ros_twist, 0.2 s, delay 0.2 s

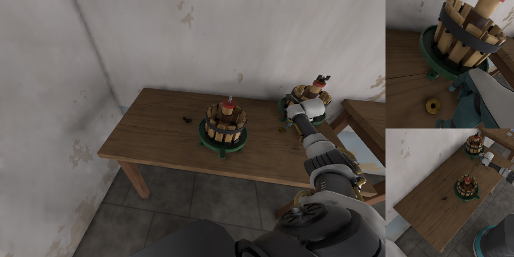R 376 -801 69, 17 4 -99, 19 -98 -1, 41, tips 15 8 124, 15 84 126, 6 44 74, -10 40 66, -21 39 59. Base. Head -26 43. Camera 94 -43 632, 61 -32 -72, -44 -90 2

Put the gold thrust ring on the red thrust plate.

twist: {linear: {x: 0.021, y: 0.001, z: -0.101}, angular: {x: -0.01, y: -0.04, z: 0.00}}
gripper: {position: 0.034}
thumb: {thumb_x: 0.001, thumb_y: 0.009, thumb_z: 0.000}
index: {index_x: 0.000, index_y: -0.010, index_z: 0.000}
middle: {middle_x: 0.000, middle_y: 0.000, middle_z: 0.000}
ring: {ring_x: 0.000, ring_y: 0.000, ring_z: 0.000}
little: {little_x: 0.000, little_y: 0.000, little_z: 0.000}
cmd_vel: {linear: {x: 0.000, y: 0.000}, angular: {z: 0.00}}
head: {pan: 0.00, tilt: 0.00}
